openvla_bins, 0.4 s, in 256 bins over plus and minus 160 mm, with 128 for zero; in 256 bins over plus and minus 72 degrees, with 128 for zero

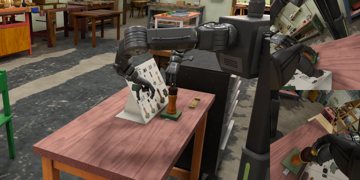R 205 -29 1582, -4 94 35, -37 31 -87, 17, tips 11 25 104, 20 54 105, 5 54 104, -8 34 49, -18 33 45. L 51 37 1477, 8 95 31, -98 14 -17, 50, tips 12 -8 105, 20 -70 105, 5 -71 105, -8 -34 56, -18 -33 51. Base. Camera 690, 4 -94 -34

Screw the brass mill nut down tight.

129 129 128 126 182 147 8 129 129 127 128 128 128 128 128 128 129 129 127 128 129 128 128 128 128 128 128 128 159 128 128 128 128 128 128 128 128 128 128 128 128 128 128 128 128 128 128
